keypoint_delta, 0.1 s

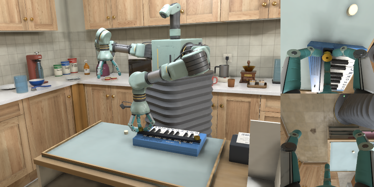R -222 228 1512, 0 100 0, 55 0 -83, 142, tips 0 -82 147, 71 41 147, -71 41 147. L -15 441 1088, 0 100 0, -18 0 98, 31, tips 0 23 132, 20 -12 133, -20 -11 133. Base. Camera 505, -1 23 97, 100 4 0

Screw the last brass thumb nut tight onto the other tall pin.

R500500500 L500500501476501480525501517t500500500i500500500m500501500 B500500500
